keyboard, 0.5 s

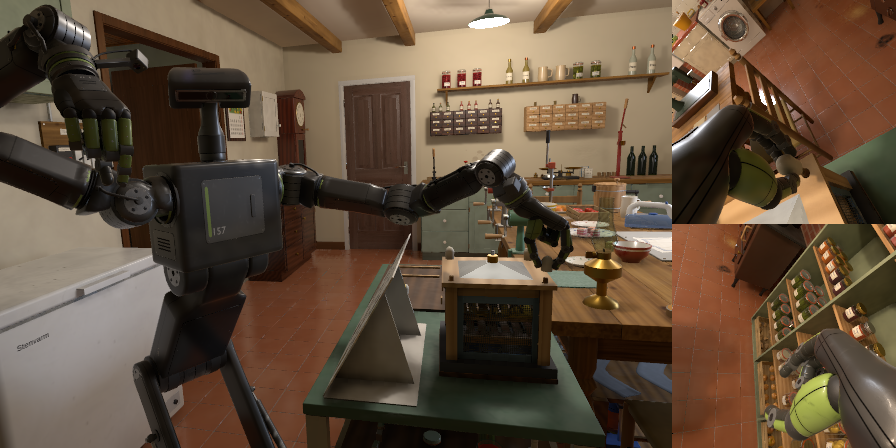R -299 27 609, 0 100 0, 71 0 -70, 22, tips 15 21 124, 15 72 125, 6 43 74, -10 40 66, -21 39 60. L 426 255 908, 0 100 1, -98 0 21, 15, tips 14 -31 124, 24 -61 125, 6 -61 125, -10 -43 56, -22 -41 51. Base. Camera 514, -1 17 99, 100 4 0

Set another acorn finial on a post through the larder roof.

R> s1 x1 L> a3 f9 s1 k2 l1 x15
